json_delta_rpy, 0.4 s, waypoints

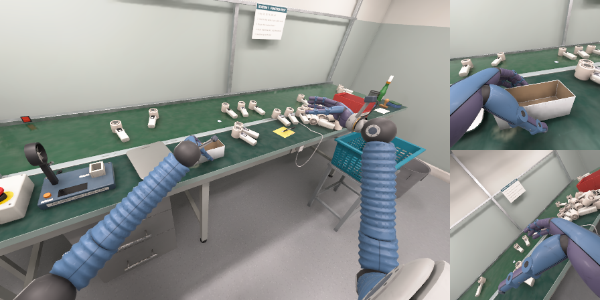R 548 -697 1033, 83 56 -9, 56 -83 2, 116, tips 15 -27 139, 23 111 142, 6 111 142, -11 111 137. L 742 -336 792, 24 -63 -73, -97 -16 -18, 90, tips 15 12 143, 23 -93 142, 6 -93 142, -10 -93 137. Camera 141 -52 1284, 68 -44 -59, -50 -86 8

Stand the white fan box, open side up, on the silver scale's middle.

{"right": {"position": {"x": 0.0, "y": -0.2, "z": -0.3}, "rotation": {"roll": -0.1, "pitch": -0.1, "yaw": 0.0}}, "left": {"position": {"x": 0.2, "y": -5.5, "z": -6.3}, "rotation": {"roll": 0.0, "pitch": 0.0, "yaw": 0.1}, "grip": 0.71, "thumb": {"thumb_x": 0.2, "thumb_y": -5.2, "thumb_z": 0.1}, "index": {"index_x": 0.0, "index_y": 2.1, "index_z": 0.0}, "middle": {"middle_x": 0.0, "middle_y": 2.1, "middle_z": 0.0}, "ring": {"ring_x": 0.0, "ring_y": 1.0, "ring_z": 0.0}}}
